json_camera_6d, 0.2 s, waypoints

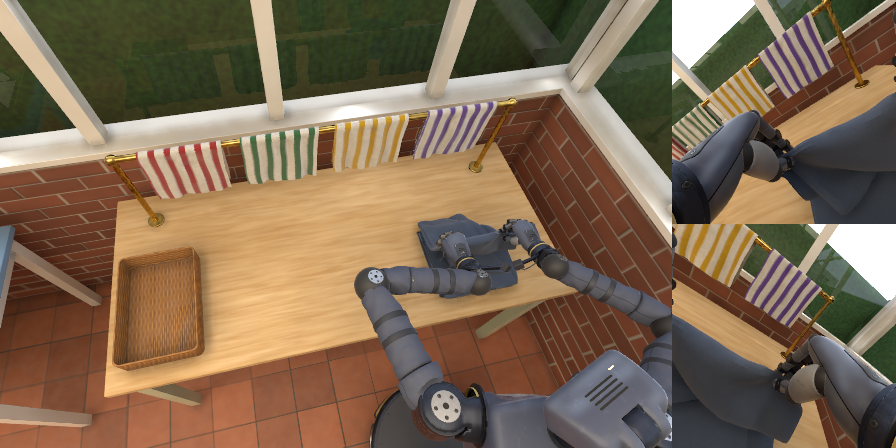R 569 28 1286, -20 3 98, -14 -99 1, 2, tips 17 35 125, 22 52 126, 3 52 126, -13 48 122, -27 49 109. L 378 62 1259, -7 1 100, 21 98 0, 2, tips 14 -33 124, 21 -50 126, 1 -51 127, -13 -48 122, -27 -49 110. Base. Camera 1273, 3 -50 -87
{"right": {"position": [0.569, 0.028, 1.286], "rotation": [-0.970, 0.141, -0.200, -0.144, -0.989, 0.005], "gripper": 0.002, "thumb": [0.017, 0.035, 0.125], "index": [0.022, 0.052, 0.126], "middle": [0.003, 0.052, 0.126], "ring": [-0.013, 0.048, 0.122], "little": [-0.027, 0.049, 0.109]}, "left": {"position": [0.378, 0.062, 1.259], "rotation": [0.974, -0.212, 0.076, 0.212, 0.977, 0.003], "gripper": 0.002, "thumb": [0.014, -0.033, 0.124], "index": [0.021, -0.050, 0.126], "middle": [0.001, -0.051, 0.127], "ring": [-0.013, -0.048, 0.122], "little": [-0.027, -0.049, 0.110]}, "base": [0.000, 0.000, 0.000]}

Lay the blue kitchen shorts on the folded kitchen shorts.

{"right": {"position": [0.572, 0.079, 1.298], "rotation": [-0.970, 0.142, -0.197, -0.141, -0.990, -0.018], "gripper": 0.000, "thumb": [0.020, 0.071, 0.106], "index": [0.019, 0.027, 0.115], "middle": [0.005, 0.041, 0.120], "ring": [-0.012, 0.047, 0.122], "little": [-0.027, 0.049, 0.109]}, "left": {"position": [0.382, 0.114, 1.272], "rotation": [0.974, -0.212, 0.075, 0.211, 0.977, 0.029], "gripper": 0.000, "thumb": [0.020, -0.072, 0.106], "index": [0.018, -0.027, 0.114], "middle": [0.005, -0.038, 0.120], "ring": [-0.012, -0.048, 0.121], "little": [-0.027, -0.049, 0.110]}, "base": [0.000, 0.000, 0.001]}
